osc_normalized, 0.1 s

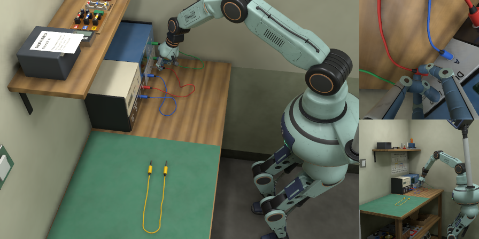R 520 -446 39, 34 -9 -94, 90 -25 35, 18, tips 0 29 101, 11 0 143, -11 1 143. Base. Camera 537 906 1211, -4 -66 -75, -100 9 -2

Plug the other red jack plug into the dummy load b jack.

[0.030, -0.002, 0.000, 0.000, 0.000, 0.000, 0.96, 0.000, 0.000, 0.000, 0.000, 0.000, 0.000, 0.000, 0.000, 0.000, 0.000, 0.000, 0.000]
